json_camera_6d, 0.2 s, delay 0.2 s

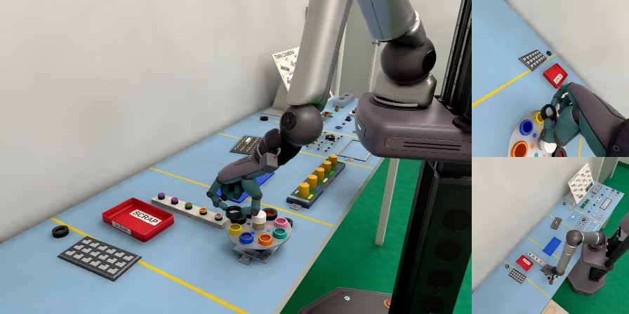R -4 115 778, -4 91 42, -94 -18 30, 18, tips 17 24 107, 18 68 108, 6 45 63, -10 42 56, -22 42 51. Base. Camera 517, 0 -91 -41
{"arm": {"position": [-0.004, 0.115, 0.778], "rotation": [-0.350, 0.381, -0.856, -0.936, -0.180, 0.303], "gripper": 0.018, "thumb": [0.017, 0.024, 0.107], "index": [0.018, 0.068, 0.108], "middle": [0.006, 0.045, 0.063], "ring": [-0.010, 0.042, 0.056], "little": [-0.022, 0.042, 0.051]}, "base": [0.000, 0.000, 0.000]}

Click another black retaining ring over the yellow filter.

{"arm": {"position": [-0.003, 0.137, 0.788], "rotation": [-0.354, 0.382, -0.854, -0.935, -0.180, 0.307], "gripper": 0.003, "thumb": [0.018, 0.034, 0.103], "index": [0.019, 0.057, 0.103], "middle": [0.006, 0.045, 0.063], "ring": [-0.010, 0.043, 0.056], "little": [-0.021, 0.042, 0.051]}, "base": [0.000, 0.000, 0.000]}
